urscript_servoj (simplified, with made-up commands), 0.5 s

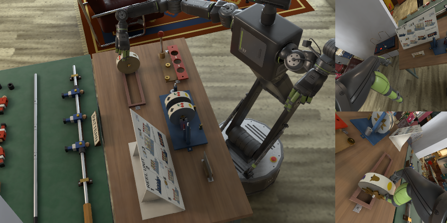R joints 72 71 -72 52 122 -75 -94, 494 -547 975, 19 -9 -98, 43 90 0, 31, tips 15 23 124, 23 70 125, 6 70 125, -10 40 59, -21 41 54. L joints 42 114 4 110 116 -90 20, 289 408 1307, 0 0 -100, -100 0 0, 96, tips 15 12 123, 24 -105 124, 6 -106 125, -10 -40 67, -21 -39 59. Torso joints 456. Base. Camera 1202 878 2392, -36 -52 -77, -79 61 -4
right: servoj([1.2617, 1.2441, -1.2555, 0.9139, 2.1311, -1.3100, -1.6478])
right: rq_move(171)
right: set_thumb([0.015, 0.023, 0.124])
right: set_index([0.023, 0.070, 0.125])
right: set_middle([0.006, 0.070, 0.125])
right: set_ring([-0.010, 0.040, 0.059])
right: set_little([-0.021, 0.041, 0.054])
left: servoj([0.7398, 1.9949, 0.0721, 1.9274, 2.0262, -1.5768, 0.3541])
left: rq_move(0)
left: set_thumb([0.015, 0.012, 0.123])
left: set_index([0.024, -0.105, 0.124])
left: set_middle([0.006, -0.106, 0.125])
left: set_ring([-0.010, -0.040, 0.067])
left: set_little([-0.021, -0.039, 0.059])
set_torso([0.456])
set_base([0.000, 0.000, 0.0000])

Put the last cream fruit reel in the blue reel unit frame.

right: servoj([1.4188, 1.3352, -1.3148, 1.0683, 2.1150, -1.3269, -1.5589])
right: rq_move(210)
right: set_thumb([0.019, 0.063, 0.107])
right: set_index([0.021, 0.049, 0.118])
right: set_middle([0.006, 0.050, 0.117])
right: set_ring([-0.010, 0.041, 0.057])
right: set_little([-0.021, 0.042, 0.051])
left: servoj([0.7382, 1.9966, 0.0748, 1.9245, 2.0282, -1.5780, 0.3525])
left: set_ring([-0.010, -0.041, 0.066])
left: set_little([-0.022, -0.038, 0.060])
set_torso([0.455])
set_base([0.000, 0.000, -0.0003])
